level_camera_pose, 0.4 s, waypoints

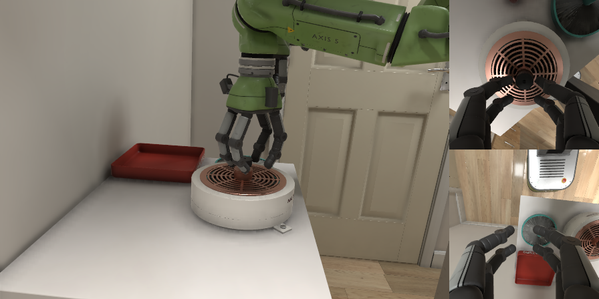R 116 119 863, 0 100 0, 3 0 -100, 30, tips 18 -23 147, 18 23 147, -18 23 147, -18 -23 147. L 55 200 595, 1 100 0, 81 -1 58, 37, tips 18 26 146, 18 -26 146, -18 -26 146, -18 26 147. Base. Camera 298, 1 29 96, 100 -5 0
R529530466500600500503500400030t500500500i500500500m500500500r500500500 L514550399501600500581499558037t500500500i500500500m500500500r500500500 B500500500

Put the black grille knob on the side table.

L514550399500600500579500562012t500490498i500513497m500513497r500486497
